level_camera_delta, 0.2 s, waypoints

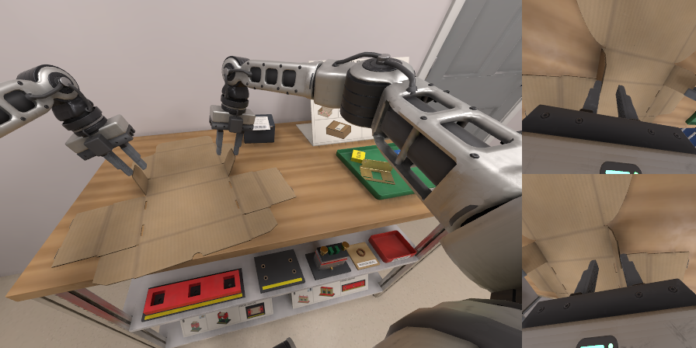R -99 300 467, -23 97 -8, 91 24 35, 41. L -325 295 379, 26 96 10, 90 -28 33, 28. Base. Head -22 40. Camera 1234, 0 64 77, 100 0 0

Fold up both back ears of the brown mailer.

R473500489496500510487 L522506509504500490500 B500500500 E500500
